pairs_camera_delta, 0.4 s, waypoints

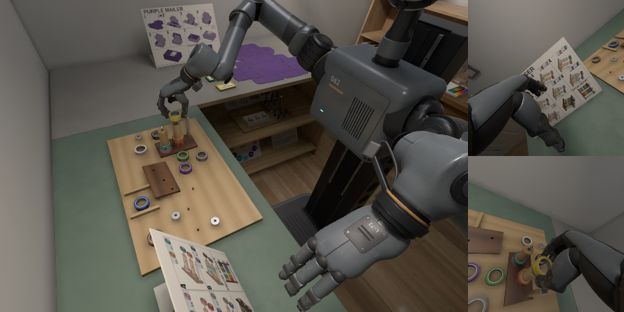R -204 -146 839, -5 70 71, -100 -9 2, 37, tips 16 19 123, 26 73 124, 6 72 124, -13 42 57. L 138 174 390, -5 70 71, 90 -28 34, 96, tips 17 13 122, 29 -106 123, 6 -107 125, -18 -107 121. Base. Camera 660, 5 -70 -71

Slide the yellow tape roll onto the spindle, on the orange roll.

R: position x=-2 y=+20 z=+20 rotation rx=-0.9 ry=+0.4 rz=-0.5 grip=-15 thumb thumb_x=+1 thumb_y=+11 thumb_z=-2 index index_x=+0 index_y=-5 index_z=-1 middle middle_x=+0 middle_y=-4 middle_z=-1 ring ring_x=+0 ring_y=-1 ring_z=+1 | L: position x=+0 y=+0 z=+0 | base forward=+0 left=+0 turn_left=+0.0
